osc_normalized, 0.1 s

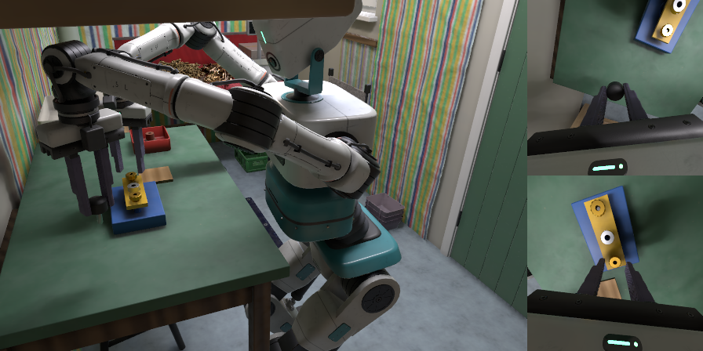R 492 -83 99, 0 0 -100, 94 -34 0, 44. L 543 195 161, 1 0 -100, -83 -55 0, 35. Base. Camera 429 913 561, -25 -85 -46, -96 27 1

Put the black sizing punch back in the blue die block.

[0.003, -0.089, 0.055, -0.002, -0.001, 0.030, 0.31, -0.034, -0.151, 0.002, 0.000, 0.000, 0.000, 0.63, 0.000, 0.000, 0.000]
